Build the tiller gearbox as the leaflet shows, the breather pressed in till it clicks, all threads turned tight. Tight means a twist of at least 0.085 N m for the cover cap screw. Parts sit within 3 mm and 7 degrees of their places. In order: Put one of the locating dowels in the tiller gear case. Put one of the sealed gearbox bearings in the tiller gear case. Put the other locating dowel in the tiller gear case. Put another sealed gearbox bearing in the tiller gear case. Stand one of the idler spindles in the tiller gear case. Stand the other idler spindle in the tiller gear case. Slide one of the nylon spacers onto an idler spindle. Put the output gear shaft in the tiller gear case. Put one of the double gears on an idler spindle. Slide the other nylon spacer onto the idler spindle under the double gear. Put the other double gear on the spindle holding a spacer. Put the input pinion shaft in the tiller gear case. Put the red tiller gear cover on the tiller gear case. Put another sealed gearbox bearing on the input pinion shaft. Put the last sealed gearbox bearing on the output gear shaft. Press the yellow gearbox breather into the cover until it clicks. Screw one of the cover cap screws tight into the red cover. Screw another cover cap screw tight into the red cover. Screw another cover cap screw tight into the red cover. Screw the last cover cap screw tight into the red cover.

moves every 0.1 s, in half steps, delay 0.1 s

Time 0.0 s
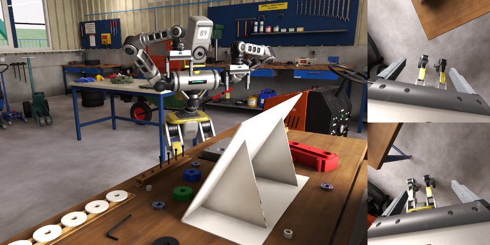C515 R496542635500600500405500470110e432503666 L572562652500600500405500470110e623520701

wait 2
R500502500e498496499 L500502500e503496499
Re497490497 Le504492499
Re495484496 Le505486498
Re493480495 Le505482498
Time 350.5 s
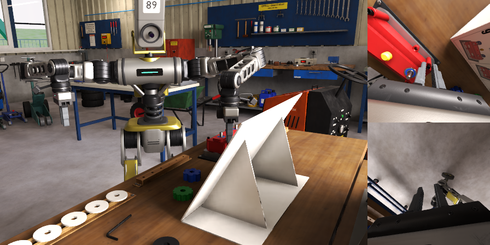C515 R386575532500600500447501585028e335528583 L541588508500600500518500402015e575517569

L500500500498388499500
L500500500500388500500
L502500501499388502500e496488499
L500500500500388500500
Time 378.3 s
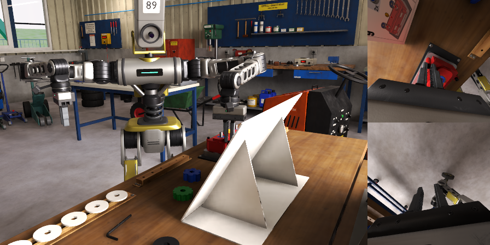C515 R386575532500600499447501585028e335528583 L541588508500600500407500537015e577523570

hold
L498500499500474500500
L498500499500430500500
L500502500500400500500
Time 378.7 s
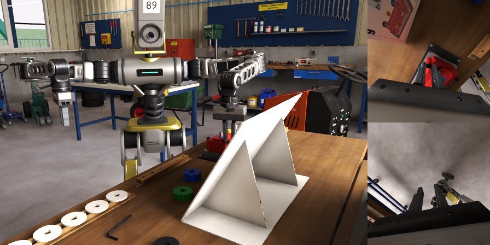C515 R386575532500600499447501585028e335528583 L541588508501600500403501523014e577523570

L500502500499390502500e501496503
L500502500499412502500
L499500502500456500500
hold
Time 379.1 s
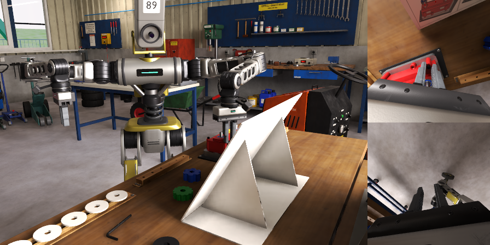C515 R386575532500600499447501585028e335528583 L541588508500600500410500457014e577523570

L500500500
L500500500500500500485
hold
hold
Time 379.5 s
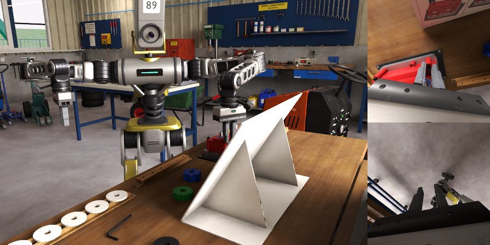C515 R386575532500600499447501585028e335528583 L541588508500600500411500455009e577522570

hold
L500500500500526500500
L500500500500570500500
L500500500500602500500e500500500
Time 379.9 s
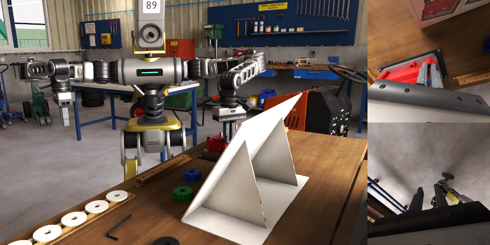C515 R386575532500600499447501585028e335528583 L541588508500600500401500487009e577523570

L500500500500612500500
L500500500500588500500
L500500500500544500500
hold
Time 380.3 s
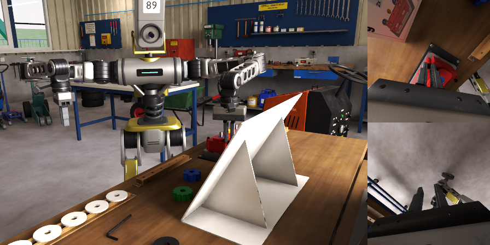C515 R386575532500600499447501585028e335528583 L541588508500600500407500536008e577523570

hold
L500500500500500500510
L500500500500500500507
L500498500
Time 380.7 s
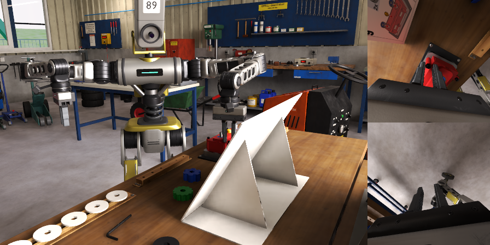C515 R386575532500600499447501585028e335528583 L541588508500600500407500536015e577523570

L500484500
L499466502500498500540
L497444508500490500540
L496430518500480500540
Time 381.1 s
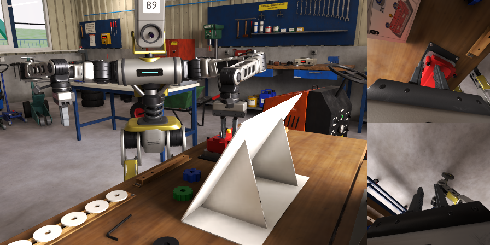C515 R386575531500600499447501585028e335528583 L541581509500600500406500533055e577521571

L496436524500470500540
L494452528500466500540e507478517
L494466528501466498515e507480517
L492472529500466500500e507484517
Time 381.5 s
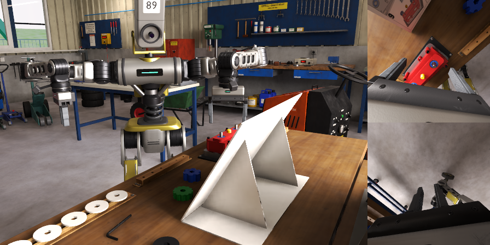C515 R386575532500600499447501585028e335528583 L540570514501600499401501511110e579516575

L494474530502464501500
L494474528502464501500
L493472527500466500500
L494474528500466500500
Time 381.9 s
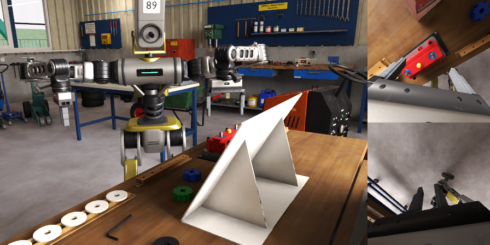C515 R386575531500600500447501585028e335528583 L538564520501600500401501484110e580514579

L494476528500468500500
L494478523500472500500
L496482518500478500500
L498488512502484501500
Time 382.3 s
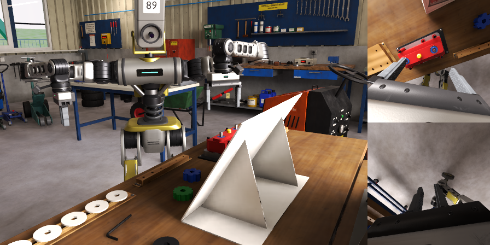C515 R386575532500600499447501585028e335528583 L537560525501600499407500464110e582513582

L498494506
L499498502500498500500
L499500502
hold
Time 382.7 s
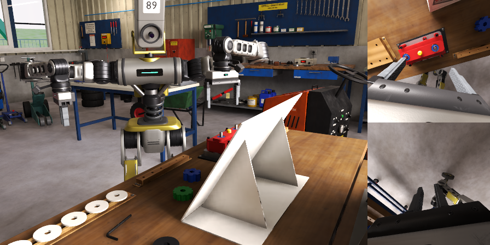C515 R386575532500600499447501585028e335528583 L537559526501600500408501460110e582513582

hold
hold
hold
hold
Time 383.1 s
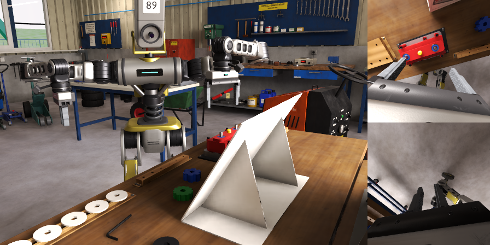C515 R386575532500600499447501585028e335528583 L537559526501600500408500460110e582513582

hold
hold
hold
hold
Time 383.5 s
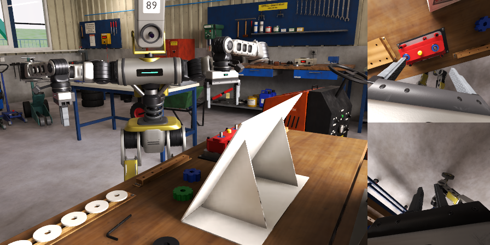C515 R386575532500600499447501585028e335528583 L537559526501600500408500460110e582513582

done
